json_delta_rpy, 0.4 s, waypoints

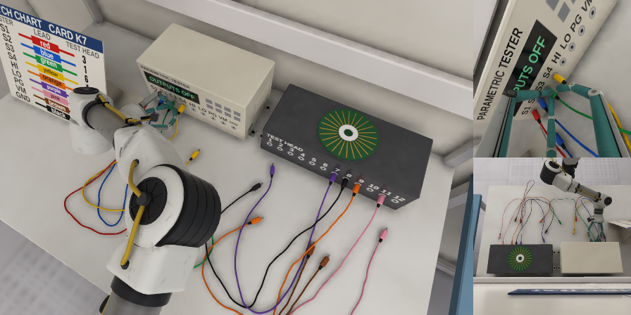R 745 142 54, 82 -1 -58, -58 0 -82, 13, tips 0 -5 195, 16 7 198, -15 6 199. Base. Camera 386 -288 724, 40 21 -89, 47 -88 0

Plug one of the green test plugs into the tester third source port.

{"arm": {"position": {"x": -10.0, "y": 0.3, "z": -4.2}, "rotation": {"roll": -0.2, "pitch": -4.0, "yaw": 0.0}, "thumb": {"thumb_x": 0.0, "thumb_y": 1.9, "thumb_z": -0.9}, "index": {"index_x": 1.6, "index_y": 1.4, "index_z": 0.5}, "middle": {"middle_x": 0.1, "middle_y": 0.6, "middle_z": 0.1}}, "base": {"forward": 0.1, "left": 0.4, "turn_left": 0.0}}
